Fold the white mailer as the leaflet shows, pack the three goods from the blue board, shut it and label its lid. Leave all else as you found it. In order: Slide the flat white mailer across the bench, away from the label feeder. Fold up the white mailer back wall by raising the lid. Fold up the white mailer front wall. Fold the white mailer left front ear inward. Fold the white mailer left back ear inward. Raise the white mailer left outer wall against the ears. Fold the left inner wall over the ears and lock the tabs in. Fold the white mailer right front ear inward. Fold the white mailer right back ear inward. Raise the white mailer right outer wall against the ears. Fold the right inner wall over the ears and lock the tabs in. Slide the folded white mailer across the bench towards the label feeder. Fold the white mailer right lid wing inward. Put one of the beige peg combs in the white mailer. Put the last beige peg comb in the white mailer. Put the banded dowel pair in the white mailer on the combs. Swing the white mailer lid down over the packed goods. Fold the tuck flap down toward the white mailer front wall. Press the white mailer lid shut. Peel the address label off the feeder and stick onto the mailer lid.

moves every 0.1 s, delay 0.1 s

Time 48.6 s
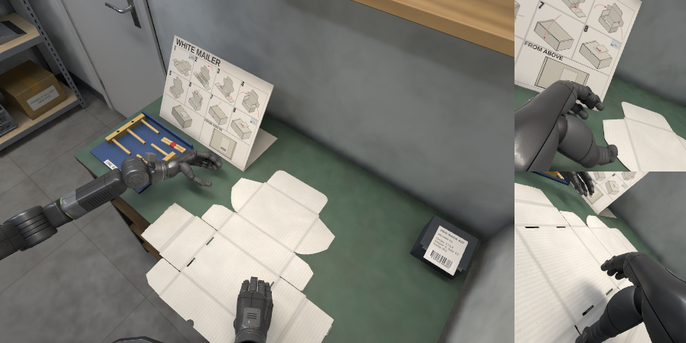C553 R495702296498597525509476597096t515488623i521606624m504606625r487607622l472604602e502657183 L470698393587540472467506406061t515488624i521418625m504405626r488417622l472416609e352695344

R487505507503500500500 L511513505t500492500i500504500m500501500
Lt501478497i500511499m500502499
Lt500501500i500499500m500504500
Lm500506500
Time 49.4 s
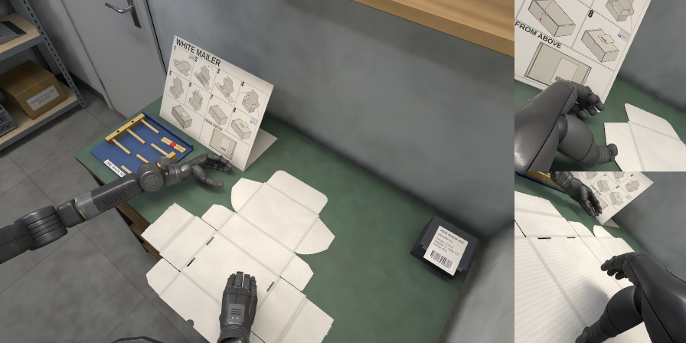C553 R488705301497595530508470595096t515488623i521606624m504606625r487607622l472604602e502661186 L476705396589537473469506405055t515487624i521418625m504418625r488417622l472415609e359693344

L499499499
R499499500
hold
L499499500
R499501499502500500500
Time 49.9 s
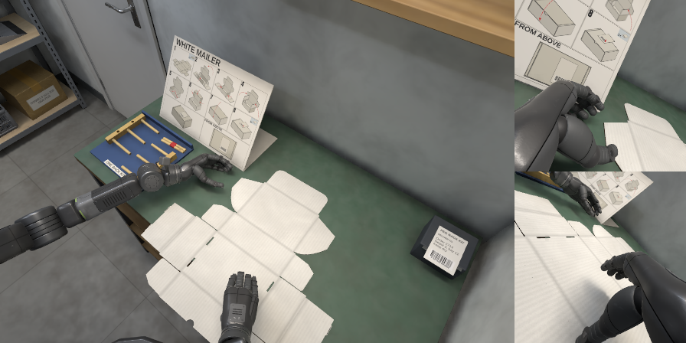C553 R489705301497595530508470595096t515488623i521606624m504606625r487607622l472604602e502661186 L476705396589537473469506405055t515488624i521418625m504418625r488417622l472415609e359693344

R499506498505500499500
R499512497509500499500 L498498500
R499515497511500499500 L498498500500499500500
R499514497510500500500 L497499500
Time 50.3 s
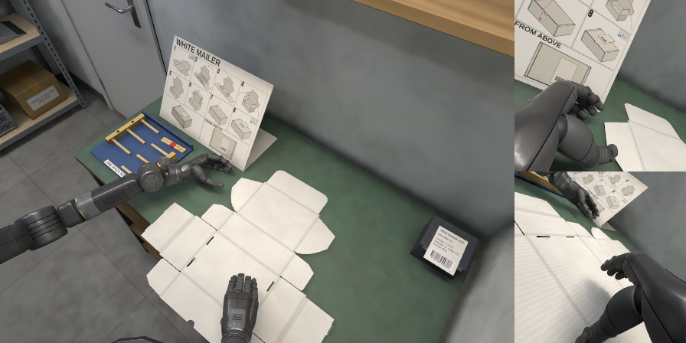C553 R489708300498592538508462592096t515487623i521606624m504606625r487607622l472604602e501662184 L476705396589537473469506405055t515488624i521418625m504418625r488417622l472415609e359693344

R499509498506500500500
hold
hold
hold
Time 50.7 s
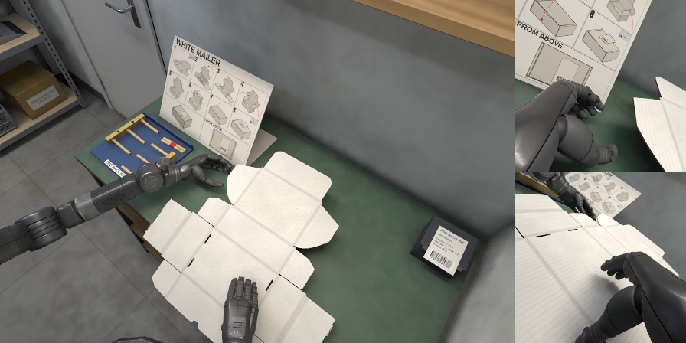C553 R489711300498590544508456589096t515487623i521606624m504606625r487607622l472604602e499664181 L476705396589537474470506405055t515488624i521418625m504418625r488417622l472415609e359693343

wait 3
L498498499
hold
Rt500501500
L499499500
